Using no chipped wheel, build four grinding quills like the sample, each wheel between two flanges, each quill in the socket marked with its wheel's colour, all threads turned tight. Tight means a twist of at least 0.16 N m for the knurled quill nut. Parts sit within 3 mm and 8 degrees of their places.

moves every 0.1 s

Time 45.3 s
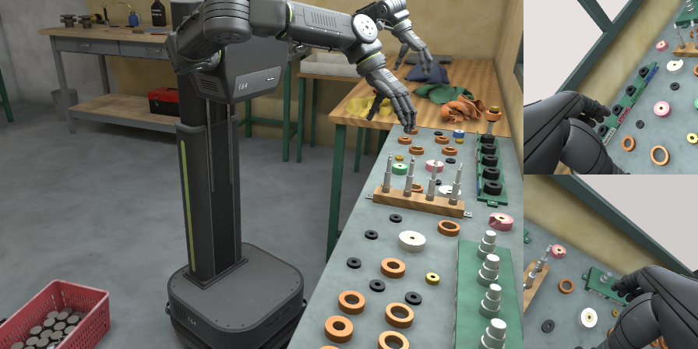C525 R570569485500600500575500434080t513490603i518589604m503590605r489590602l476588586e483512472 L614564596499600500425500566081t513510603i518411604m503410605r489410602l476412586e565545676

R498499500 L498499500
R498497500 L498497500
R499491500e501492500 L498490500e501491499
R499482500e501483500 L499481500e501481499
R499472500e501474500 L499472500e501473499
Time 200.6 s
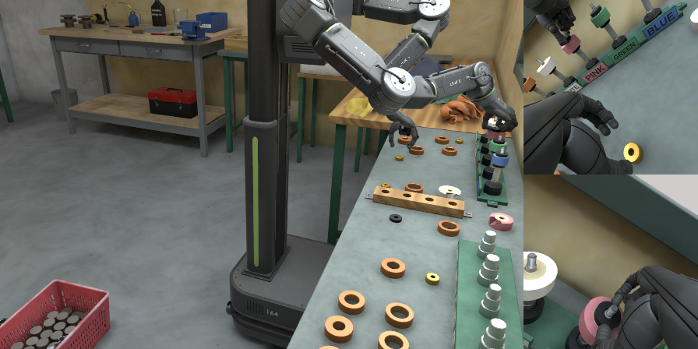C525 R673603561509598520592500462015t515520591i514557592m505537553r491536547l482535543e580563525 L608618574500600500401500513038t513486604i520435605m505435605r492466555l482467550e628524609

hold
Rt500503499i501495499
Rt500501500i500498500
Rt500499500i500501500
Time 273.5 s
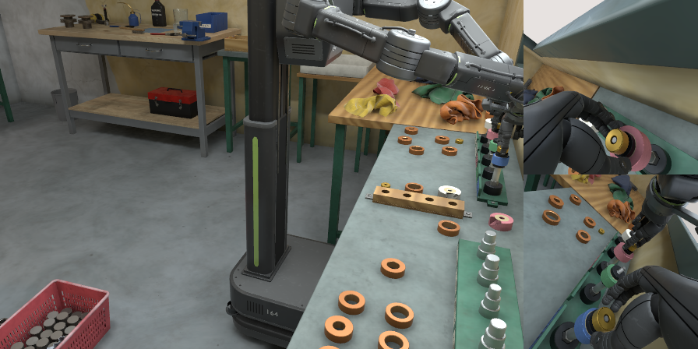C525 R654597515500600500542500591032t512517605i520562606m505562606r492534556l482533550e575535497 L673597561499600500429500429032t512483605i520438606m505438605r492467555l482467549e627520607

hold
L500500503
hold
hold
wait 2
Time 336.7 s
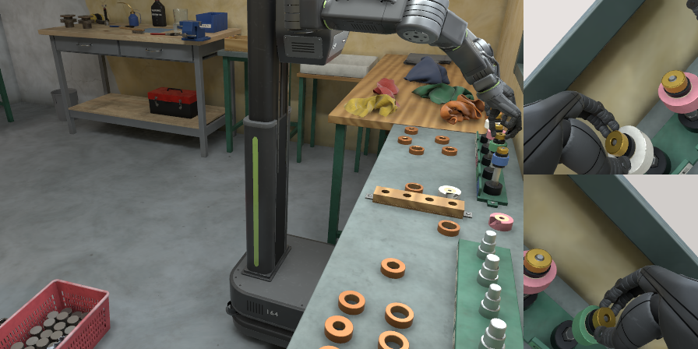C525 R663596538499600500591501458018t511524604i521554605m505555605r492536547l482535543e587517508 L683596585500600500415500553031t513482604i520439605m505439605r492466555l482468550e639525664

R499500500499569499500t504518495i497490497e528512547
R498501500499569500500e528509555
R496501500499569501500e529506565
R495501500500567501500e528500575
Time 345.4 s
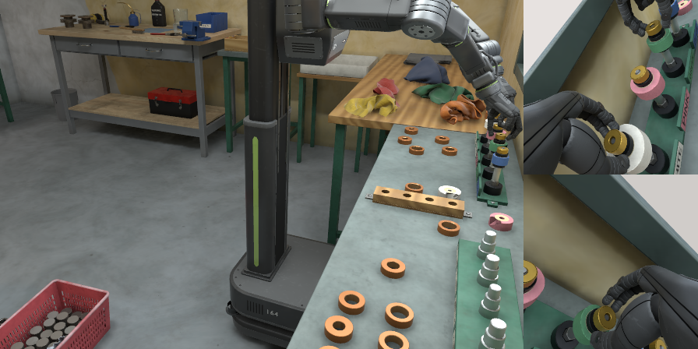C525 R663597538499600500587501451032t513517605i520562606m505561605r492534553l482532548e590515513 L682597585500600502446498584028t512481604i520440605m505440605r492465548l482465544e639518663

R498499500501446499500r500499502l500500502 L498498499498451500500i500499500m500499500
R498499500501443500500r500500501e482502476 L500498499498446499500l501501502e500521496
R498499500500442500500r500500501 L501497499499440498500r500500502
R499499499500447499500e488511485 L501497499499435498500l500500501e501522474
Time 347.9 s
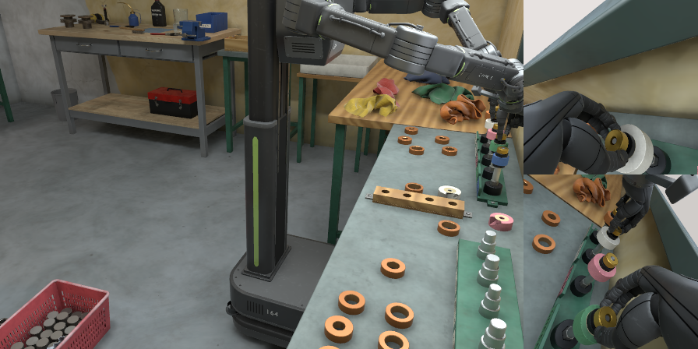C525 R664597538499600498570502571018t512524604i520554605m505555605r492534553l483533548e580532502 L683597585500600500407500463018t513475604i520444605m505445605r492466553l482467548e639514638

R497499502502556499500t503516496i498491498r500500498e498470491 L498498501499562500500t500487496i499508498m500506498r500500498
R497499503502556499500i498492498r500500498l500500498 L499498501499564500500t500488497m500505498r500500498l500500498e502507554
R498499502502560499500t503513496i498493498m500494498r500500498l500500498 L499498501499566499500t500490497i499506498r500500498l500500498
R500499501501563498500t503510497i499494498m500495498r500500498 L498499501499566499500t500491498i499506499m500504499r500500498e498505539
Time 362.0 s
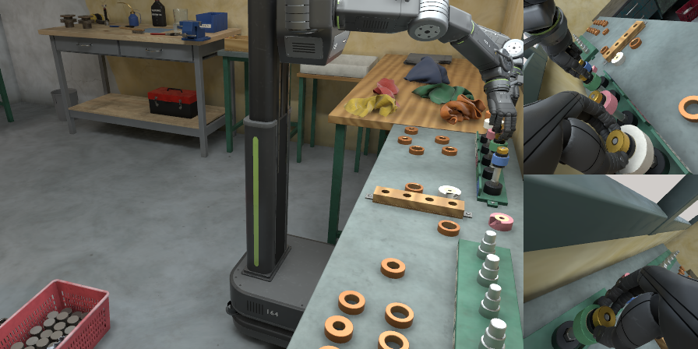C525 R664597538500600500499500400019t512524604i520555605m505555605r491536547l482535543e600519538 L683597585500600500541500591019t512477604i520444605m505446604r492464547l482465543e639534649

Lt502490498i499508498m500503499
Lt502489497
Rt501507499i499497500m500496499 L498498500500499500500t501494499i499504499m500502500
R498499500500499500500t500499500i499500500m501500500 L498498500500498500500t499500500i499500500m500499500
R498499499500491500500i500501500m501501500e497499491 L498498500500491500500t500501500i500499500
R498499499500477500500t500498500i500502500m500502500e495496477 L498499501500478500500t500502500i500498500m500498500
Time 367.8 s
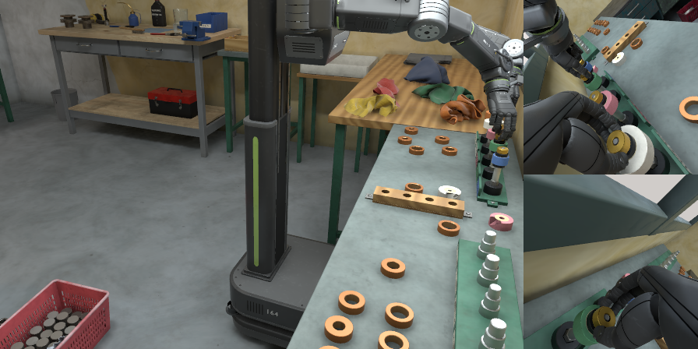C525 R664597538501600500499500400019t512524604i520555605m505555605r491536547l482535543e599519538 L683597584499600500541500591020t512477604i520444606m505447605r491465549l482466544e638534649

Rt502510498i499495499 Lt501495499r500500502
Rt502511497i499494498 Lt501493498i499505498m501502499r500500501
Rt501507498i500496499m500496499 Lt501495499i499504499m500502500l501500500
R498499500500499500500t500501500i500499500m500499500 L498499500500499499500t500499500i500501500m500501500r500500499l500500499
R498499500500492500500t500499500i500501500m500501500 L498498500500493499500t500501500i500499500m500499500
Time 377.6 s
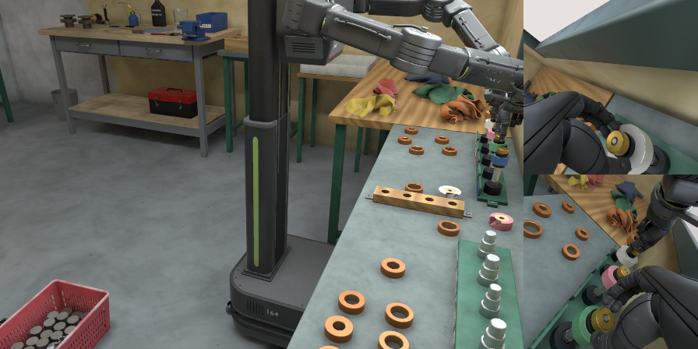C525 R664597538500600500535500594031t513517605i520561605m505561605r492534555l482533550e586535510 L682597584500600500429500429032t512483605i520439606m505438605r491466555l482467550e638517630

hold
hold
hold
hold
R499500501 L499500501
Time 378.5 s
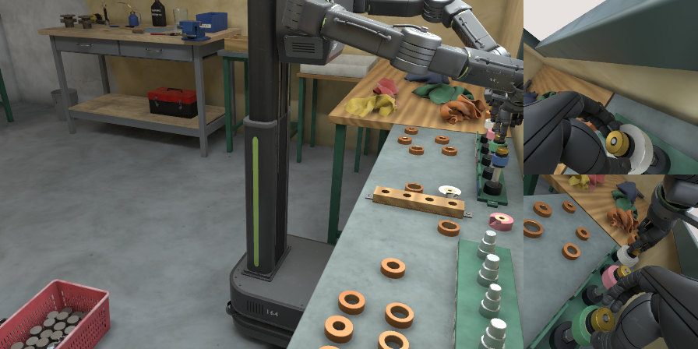C525 R664597538500600500535500594031t513517605i520561605m505561605r492534555l482533550e586535511 L683597584500600500429500429032t512483605i520439606m505438605r491466555l482467550e637518629

hold
Rt500505500i500495500m500496500 L498499501t501495500i500506500m500505500
hold
Rt500505500i500494500m500496500 L499499501500501500500t500495500i500506500m500505500
R498499501500503500500t500501500i500499500m501500500 L499499501500503500500t500499500i499502500m500501500
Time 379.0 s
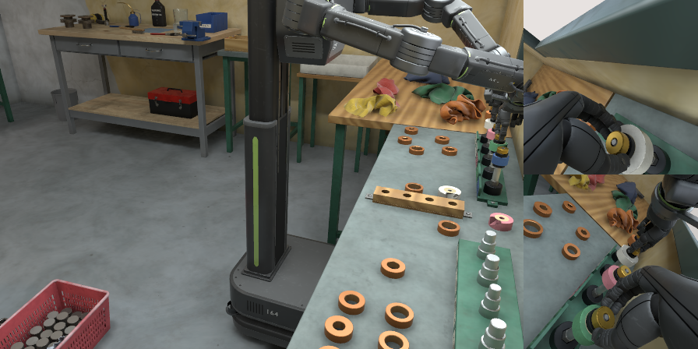C525 R664597538500600500535500594023t513521605i520557606m505557605r492534555l482533550e586535511 L683597584500600500429500429023t513479605i520444606m505443605r491466555l482467550e638518629

R498499501500515500500t501510498i499494499m500496499r500500499 L499499501500516499500t501492498i499505499m500503499l501500499
R498499500500529500500t502521493i498490497m500491497r500500497l500500498 L499498501500530499500t501485495i499508497m500506497r500500497l501500498
R498499500499544500500t501514496i499492498m500494498l501500498 L498498501500546500500t501490497i499506498m500504498
R498498501500554499500t502515495i499492497m500494497e485470474 L498498500499557500500t500489497i499507497m500504498l501500498
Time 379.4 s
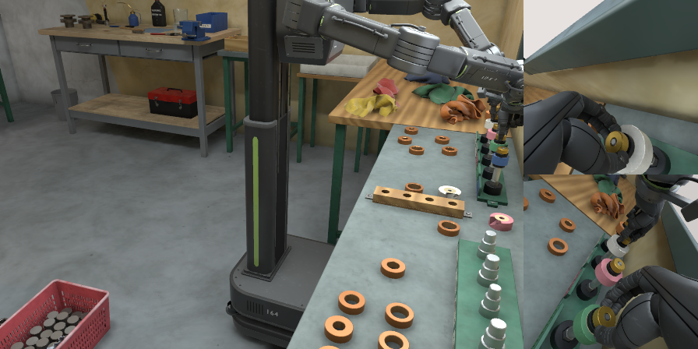C525 R664597538499600499557502582019t512524604i520555605m505556605r492534553l482533548e582533505 L683597584500600500414500450020t513476604i520444605m505444604r491466553l482467549e639515635

R498498502501556499500i499491497r500500498l501501498 L498498501499561500500t501487496i499509497m500505498r500500498l501500498e507499553
R497499503502554499500t503516495m499493498r500500498e500459494 L498498501499562500500t501483495i499511497m499507498r500500498
R496499503502554499500t503517494i498490497m499493498r500500498l500500498e502478499 L498498501499563500500t501480493i498512497m499508497r500500498l500500498e503508551
R497498503502558499500t504519493m500492497r500500498l500500498e504496503 L498497501499566499500t502478492i498513496m499510496r500500498l500500498e501505547
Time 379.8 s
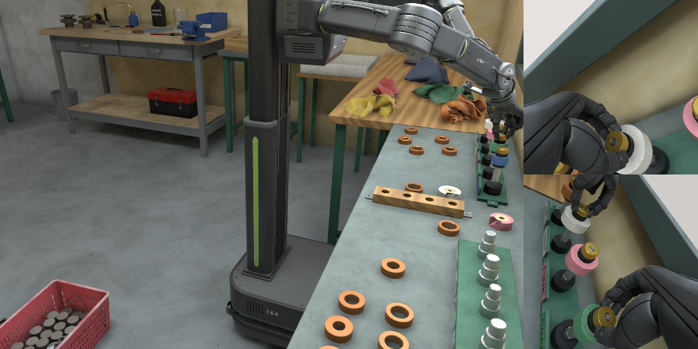C525 R663597538498600498593502536018t512524604i520555605m505556604r492534551l483534546e581522501 L683597584499600500401499514019t513476604i520445605m505445604r492466551l483467547e640514650

R499498502501562498500m500492497r500500498 L498498501499565499500t501479493m500509497r500500498e498507540
R501498501500564497500t504517494r500500498l500500498 L498498501499561499500i498514496m500510497r500500498l500500498e498502524
R501498500500564497500 L499498501499555500500t501483494i498512496m501508497r500499498l500499498
R500498500499564498500 L501498501499549499500t501485495i498510497m501506498
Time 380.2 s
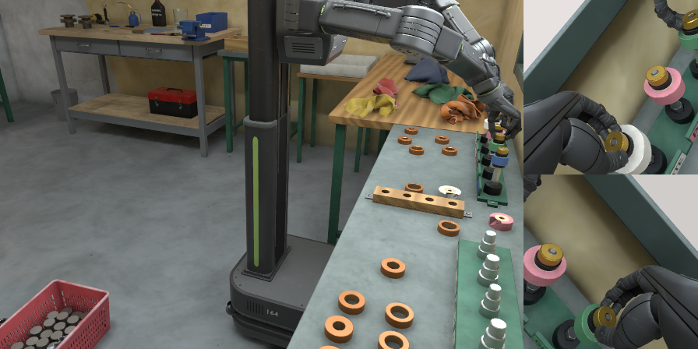C525 R663597538499600500596501471018t512525604i520555605m505556604r492534549l482534544e583524504 L682597585499600502432498573018t513476604i520445605m505446604r492466549l482467544e640515660

R500498500500563499500m500492497r499501499l500501499e528504540 L502498500498547499500t500488497i499509498m501505499e498536512
R499498500499563500500e532494549 L502498500498551499500t500490497i499507498m500504499r500499499l500499499
R498498501499563500500t504516495i499491497m500493498e535485559 L500498502498558500500t500491497m500503499
R498499501499564500500r500501499l500501499e534484568 L499498502498565500500t500492498i499506498m500502499
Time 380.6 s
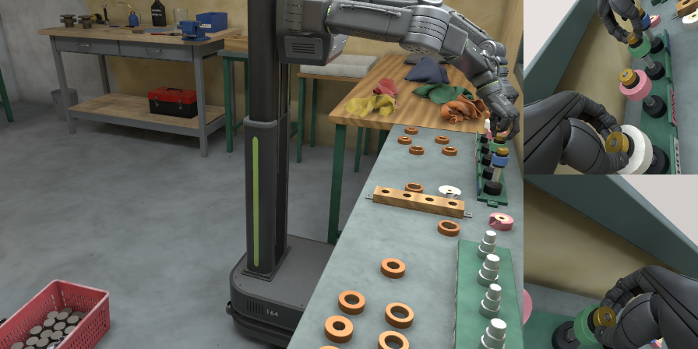C525 R663597538500600501557501418018t512524604i520555605m505556604r491535548l482534543e592523517 L683597585500600503479497598019t513477604i520445606m505445605r492465547l482465543e639526663

R498499500499564500500e530485577 L498499501497567501500r500499499
R499497500499549500500r500501499e521490565 L497498499497552501500t500490498i499507498m500503499
R499496501500530499500r500501500 Lt500487497i499508498m500505499
L496498499499514500500
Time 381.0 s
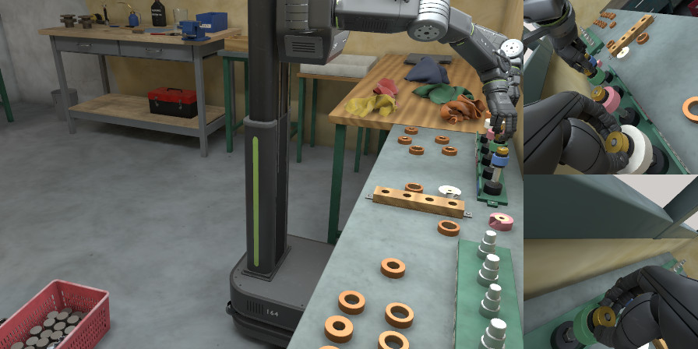C525 R664597538500600500504500400018t512524604i521555605m505555605r492536547l482535542e599519536 L683597585499600500537500593019t513477604i520445605m505445605r492464547l482465543e639534650

Rt503510497i498494498m500496498r500501500 Lt500492498i499506498m500503499
Lt500493498
Lt500494498m500502499r499500500
Rt502509498i499494499m500497499 Lt500495499i499504499r500500501
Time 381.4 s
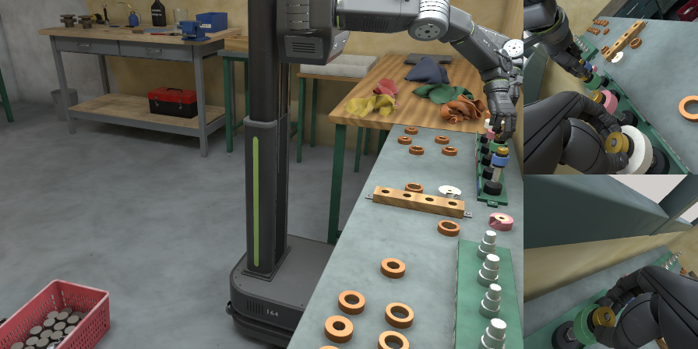C525 R664597538500600500500500400019t513524604i520556605m505556604r492536547l482535542e599518538 L683597585500600500541500591020t512477604i520445605m505445605r492464547l482465543e639534649

R498498500500499500500t501503500i500498500m500499500 L498498500500499500500t500498500i500501500m500501500r500500501
R498498500500497500500t500499500i501500500m500501500 L498498500500497500500t500499500i500499500m500499500r501500500
R498498500500485500500t500499500i500501500e497500485 L498498500500486500500t500501500i500499500m500499500r500500499
R498499500500471500500t500498500i500502500m500502500e493496471 L498498500500472499500t500501500i500498500m500498500
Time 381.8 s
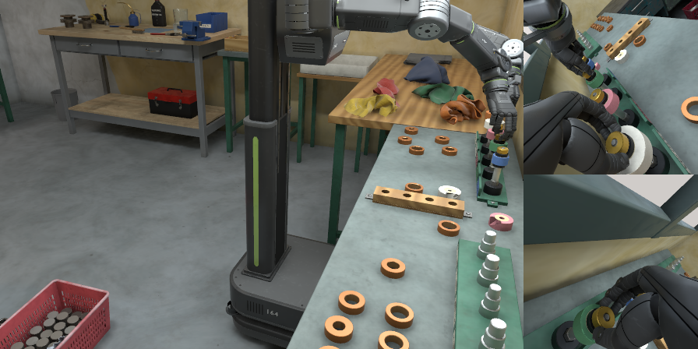C525 R664597538500600500508500400022t513522604i521557605m505557605r492536547l482535542e599518536 L683597585500600500534500594023t512479605i521444605m505443605r492464547l482465543e639534650

R498499500500454500500t500498500i500502500m500502500 L498498500500456499500t500502500i500498500m500497500
R498499500500442500500t500497500i500503500m500503500 L498498500500445499500t500504500i500495500m500495500r500500501l500500501
R497499501500438500500i500502500e476503442 L496498499499443500500m500496500e502468527
R497499500500440500500t500497500r500500501l500499501e471510444 L496498498498447500500m500498500r500502505l500501504e503460511
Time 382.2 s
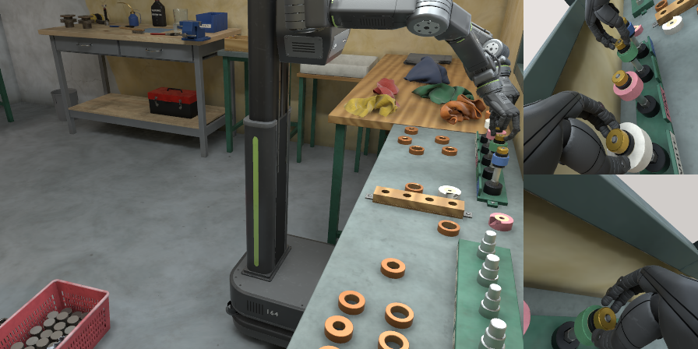C525 R663597539499600499562500422028t512520604i521560605m505560605r492536547l482535542e595514523 L683597585501600502479498598031t512482605i521439606m505439605r492464548l482465543e639528662

R497499499500444500500i499501500r500498505l500498504 L495498498498451501500r500501504l500501503e503462499
R499498498500445499500m500501500r500499503l500499503 L496499499498454501500i499500500r499500504l501501505
R499499499500445500500r500498506l501499505 L497499500498454500500r500500504
R498499501501443500500i500501500 L498498500498449500500r500501504l501501503e500512497
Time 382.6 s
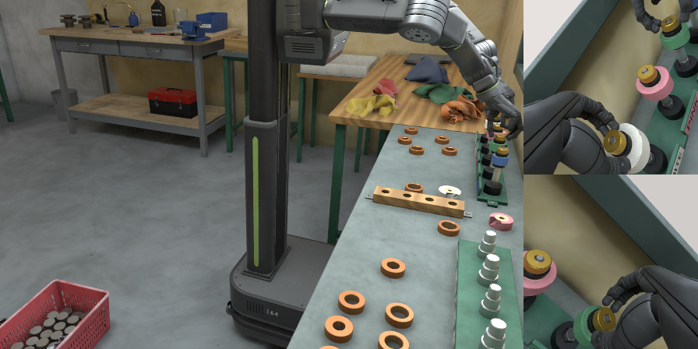C525 R663597538499600499596500471030t512518604i520561605m505561605r492534552l482533547e587516509 L682598585499600502434498575032t512483605i520439605m505439605r492465553l482467548e639518662

R497500500501441500500r500499504l501499503e484502479 L500497499499442499500
R498499499501443500500l500499502e487508483 L501497499499436498500
R500498498501449498500l500500502 L501497499499433498500l500500501e502512465
R502498498501452498500r500500501l500500501e489531490 L501498499500435498500
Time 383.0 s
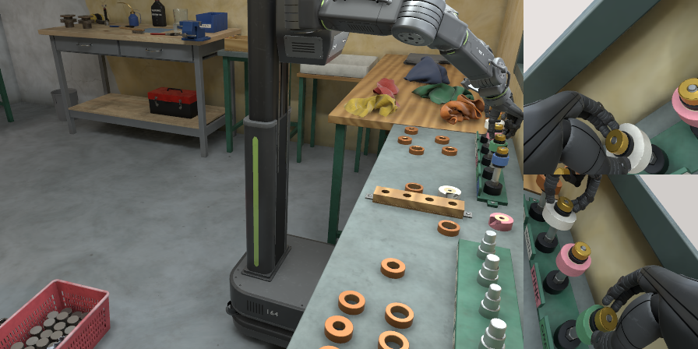C525 R663597538498600499595502531031t512518604i520561605m505561605r492534555l482533550e582517502 L682597585499600500402499518032t512483605i520439605m505439605r492466555l482467550e640523658

R501498499501453498500e491546494 L499499499500439499500e500500450
R500499499501450499500 L498500500501444499500e498490444
R499499499501443499500 L498500500501442500500e494484436
R498499500501438499500 L499498501502441500500
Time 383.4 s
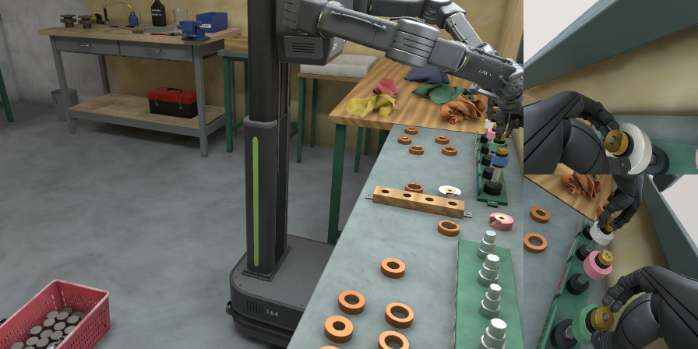C525 R664597538499600498565502576031t512518604i520561605m505561605r492534555l482533550e581530502 L682598585499600499410499456032t512483605i520439605m505439605r492466555l482467550e640521643

R497499502502450499500 L499497500501453500500e489489446
R497499503502469499500 L498497500501471500500
hold
R498499502
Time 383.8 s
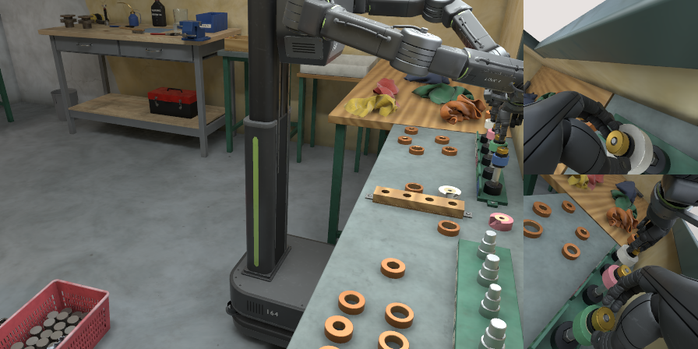C525 R663597538500600500535500594031t512518604i520561605m505561605r492534555l482533550e586535510 L682597584500600500429500429032t512483605i520439605m505439605r492466555l482467550e638518630

hold
hold
Rt500501500i500498500m500499500 Lt500497500i500503500m500502500
Rt500504500i500495500m500496500 Lt500495500i500505500m500505500
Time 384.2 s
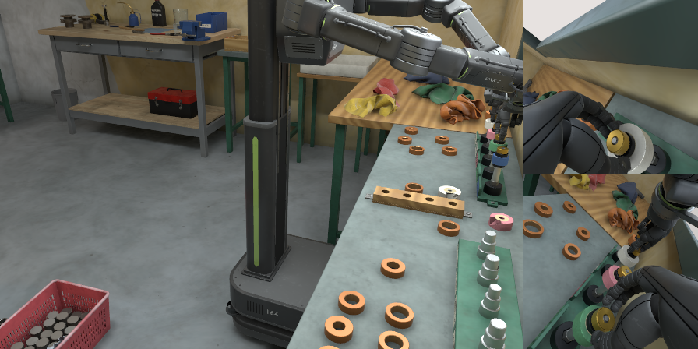C525 R664597538500600500535500594030t512518604i520561605m505561605r492534555l482533550e586535511 L682597584500600500430500429029t512482605i520440606m505440605r492466555l482467550e638518629

R498499501500501500500i500495500 L500499501500501500500t500495500i500506500
Rt500504500i500495500m500496500 Lt500495500i500506500m500505500
Rt500504500i500495500m500496500 Lt500495500i500500499m500505500
R499499501500503500500t500499500m500496500 L499499500500503499500t501493498i500504499m500503499
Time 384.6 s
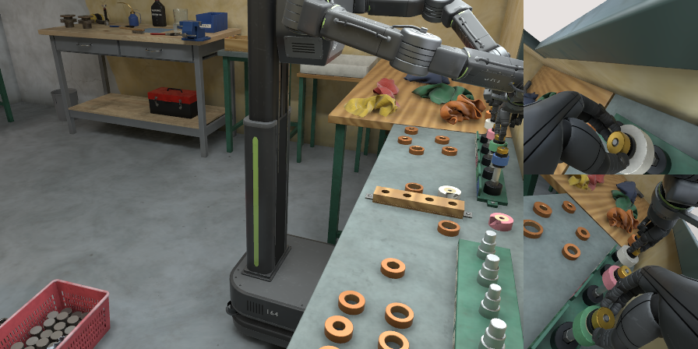C525 R663597538500600500536500593022t512521604i520555606m505556605r492534555l482533550e586535510 L683597584500600500429500430021t512478605i520443605m505445605r492466555l482467550e638518629

R499499501500515500500t501500500i500499500m500501500 L499499500500516499500t502479493i499511497m499508497r500500498l500500498
R499499500500529499500t502514496i499494498m500496498r500500499l500500499 L499499500500531500500t503476491i498514496m499509495
R498499500500544499500t503529489i498488495m500490495r500500497l500500498e481483471 L499499501499546500500t502478492r500500497l501500498e506485532
R498498501500554499500t504535484i497483493m499484493l501500498 L498499501499557500500t502478492i498515496m500510496l501500498
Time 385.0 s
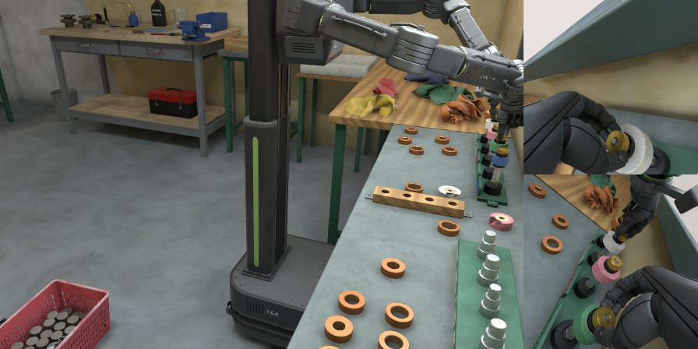C525 R664597538500600498563502577018t512524604i520554605m505555604r492534554l482533549e582534505 L683597584500600500410500457018t513475604i520444605m504446604r492466553l482467548e639515635

R498498502501556499500i497482493l501500498 L498498501499561500500t502477491i498515495m500511496r500500498e507500555
R497498503502554499500i497481493m499484493r500500498l501501498e501463494 L498498501500562500500t503474489i498517494m500512495r500500498l500500498
R497499503502554499500r500500498e502479499 L499498502500562500500t503472488r500500498l500500498e503510554
R498498503502558499500t505530486i498482493r500500498l500500498 L499498502499565499500t502473488r500500498
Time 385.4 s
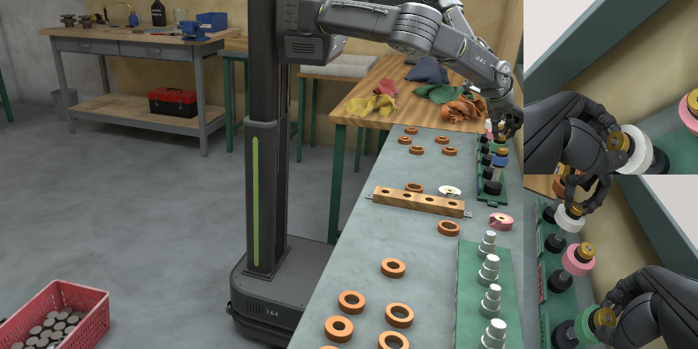C525 R663597538498600499596502529017t511525604i519554605m503555604r492534551l483534546e580522500 L683597585499600501403499523017t513475604i520445605m504446605r492467551l482467546e640514650

R499498501501562498500t505528487i498483493m502486494r500500498l500500498 L498498501499565500500t502475490i498515495r500500498l500500498e498507540
R500498500500564497500t505526489i498484494m502487495r500500498 L498499501499561500500t502477491m501510496r500500498
R500498500500563497500t504524490i498486495m501488495r500500498l500500498 L499499501499555499500t502479492i498513496m501509496r500499498l500499498
R500498500500562498500t504523491m500489495r500501498l500501498e523512531 L501498500498549499500t501480493m500508497e499515511
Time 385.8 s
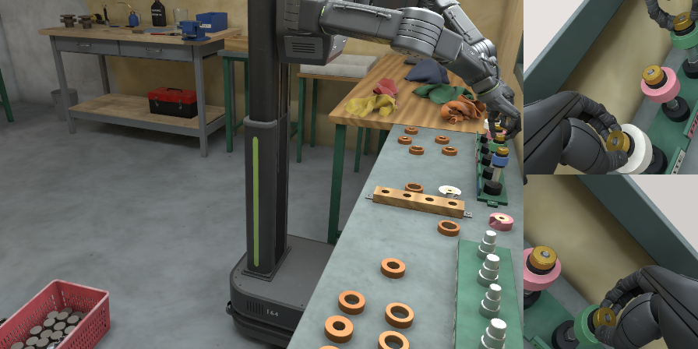C525 R663597538500600500593500463017t511524604i520554605m504555605r492534549l482533544e583524504 L682597585499600502437498578018t512476604i521445605m505446604r492466548l482467544e640515660

R500498500500561499500t504522492i499487496e528504539 L501498500498546498500t501481493i498512496m500508497
R499498501500561500500t504521492m500489496e532494548 L501498500498550499500t501482494r499499499l500499499e496552508
R498498501499562500500t504521493i498488496m500490496r499501499l500501499e533487556 L500498502499556499500m500507497
R498499501499563500500t504520493e533483566 L499498502498564500500i498511497
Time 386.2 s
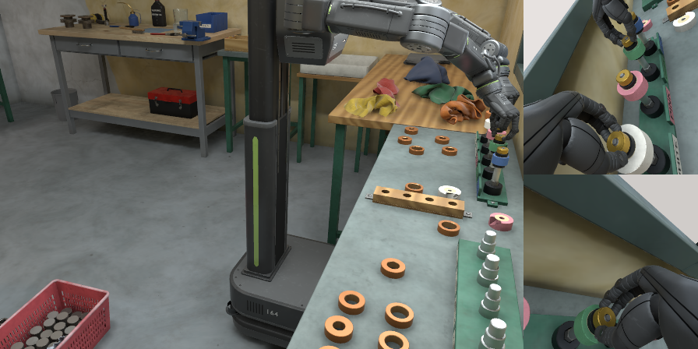C525 R664597538500600500551500414017t511524604i521554605m505555605r492535548l482535543e592524516 L683597585500600503486497599018t512476604i521445605m505446605r491465547l482466543e639526663

R498499500499564501500t504519493i497489496m500491496e531483578 L498499501498567501500
R498498501500551500500t504519494r500501499e523488567 L496499499497554501500
R499497501500532499500t504522492i498487496m500490496 L496498499t502480493i497513496m500508497r500499500l500499500
Rt504527489i498485494m500488495 L496498499499515500500
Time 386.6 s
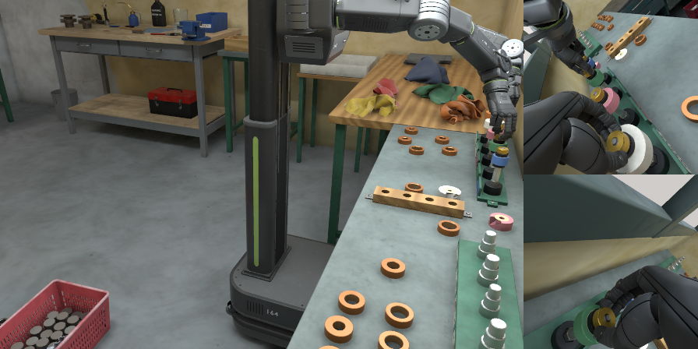C525 R664597538500600500503500400018t512524604i520554605m505555604r491536547l482535542e599519536 L683597585500600500538500592018t512476604i520444606m505446605r491465547l482465543e638534650

hold
Lt502479492m500509496
Ri497486495 Lt502478492i498514495
Rt504523492i497488496m500490496 Lt502481494i499512496m500508497
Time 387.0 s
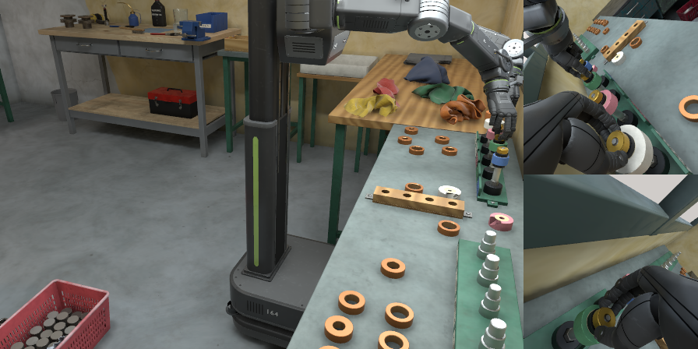C525 R664597538500600500500500400017t511524604i520553605m505555604r492536547l482535542e599519538 L683597585500600500541500591018t512476604i520444606m505446605r491464547l482465543e638534649

R498498501500499500500t502510498i499495499m500495499 Lt501492498i499505499m500503499
R498498500500497500500t500499500i501500500m500501500 L498498501500498500500t500501500i500499500m500499500
R498498500500486500500t500499500i501501500e497501485 L498498501500486500500t500501500
R498498500500472500500t500498500i500501500m500502500 L498498500500471500500t500501500i500498500m500498500e501494529
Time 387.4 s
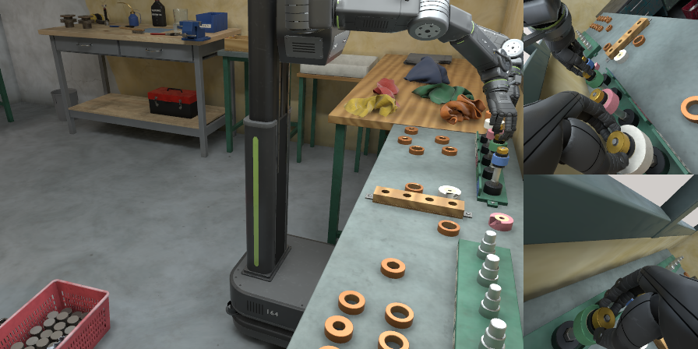C525 R664597538500600500507500400021t511522604i521555606m505556605r492536547l482535542e599518537 L683597585500600501534500594022t512478604i520443606m505444605r491464547l482465543e638534650

R498498500500457500500t500498500i500502500m500502500 L498498500500455499500t500502500i500498500m500498500
R498499500500446500500t500496500i500505500m500504500e483492451 L498498500500444499500t500504500i499495500m500495500e501473539
R497500500500443500500t501496500i499505500m500505500r500500501l500499501e477504444 L497498499499441499500t500505500i500496500m500495500r500501504l500500502
R497499500501444500500r500498505l500498504e474512444 L496498498498445500500i500498500r500501503l501502504
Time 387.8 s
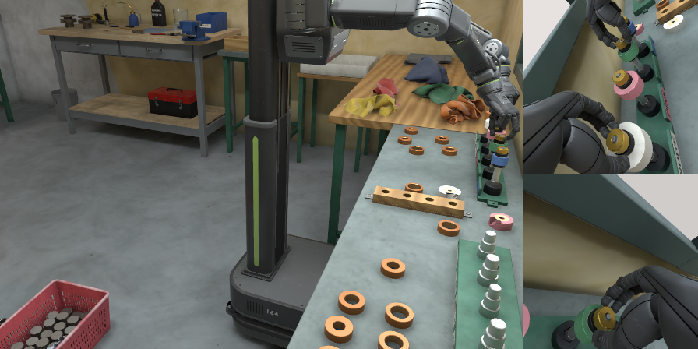C525 R663597539499600499559500419030t512518604i521560606m505561605r492536547l482535543e595515523 L683597585501600503477498597030t512482604i520438606m505440605r492465549l481465544e639527662

R498498499501447499500m500501500r500499504 L495499498497451500500r500501506l501502505
R499499499500447499500r500499506l501499505 L495499499498452501500r500501504l500501503
R499499500500446499500 L496498500498449501500t501500500r500501504
R498499500500444500500r500499504l501500503 L499497500498443500500r500500502l500500501
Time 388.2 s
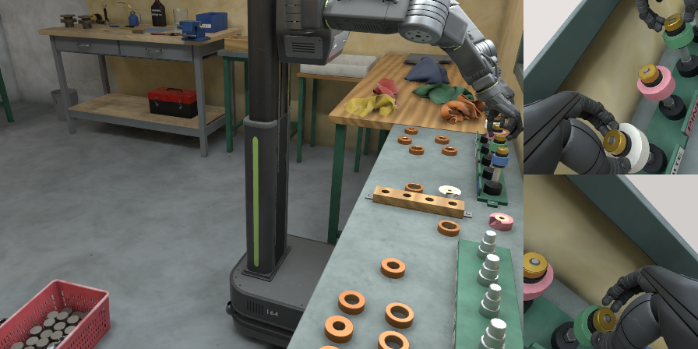C525 R664597539500600499594500465031t512517604i520561606m505561605r492534553l482533548e588516509 L682598585498600502431497572032t512483604i520438606m505438605r492466554l482466548e640515661

R498499500500441500500r500500502 L501497499498436498500r500500502l500500501e500531492
R498499499501441500500 L502497498499437497500
R500498499501446499500r500500501l500500501e487514485 L501497499499453498500l500500501e500525485
R502497498501452498500
